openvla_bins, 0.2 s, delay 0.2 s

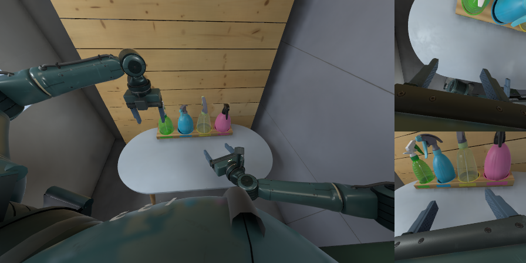R 85 80 579, -34 -44 83, 93 -26 24, 92. L -182 -47 519, 0 70 72, 100 -5 5, 82. Base. Camera 580, 0 -69 -72

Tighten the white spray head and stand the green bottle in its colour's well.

done
